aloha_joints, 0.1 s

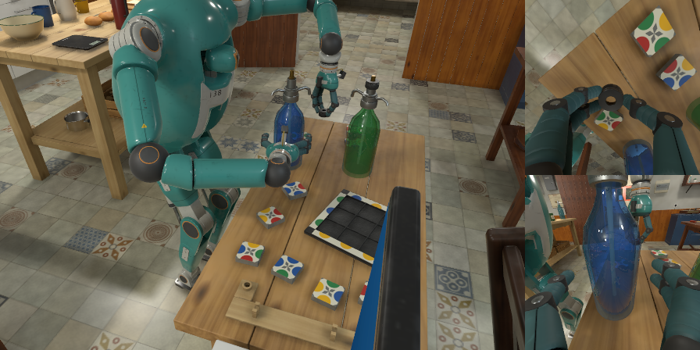R joints 47 49 -43 88 140 -68 -4, 403 -54 120, -30 94 -15, 95 30 0, 110, tips 0 -64 146, 12 63 147, -12 63 147. L joints 84 74 -77 119 -96 75 35, 418 237 89, 1 -1 -100, 88 -48 2, 26, tips 0 21 145, 12 -22 146, -12 -21 146. Torso joints 451. Base. Camera 798 -975 708, -37 72 -59, 89 46 1
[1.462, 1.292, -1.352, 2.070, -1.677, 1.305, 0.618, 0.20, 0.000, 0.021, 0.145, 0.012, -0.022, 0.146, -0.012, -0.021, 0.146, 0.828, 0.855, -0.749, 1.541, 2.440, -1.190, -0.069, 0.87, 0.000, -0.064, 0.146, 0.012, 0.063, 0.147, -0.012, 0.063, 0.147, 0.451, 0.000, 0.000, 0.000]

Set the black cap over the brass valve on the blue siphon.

[1.563, 1.264, -1.307, 2.023, -1.573, 1.394, 0.877, 0.09, 0.000, -0.002, 0.135, 0.012, -0.003, 0.139, -0.012, -0.001, 0.139, 0.824, 0.816, -0.773, 1.563, 2.407, -1.136, -0.052, 0.83, 0.000, -0.061, 0.146, 0.012, 0.060, 0.147, -0.012, 0.059, 0.147, 0.453, 0.000, 0.000, 0.000]
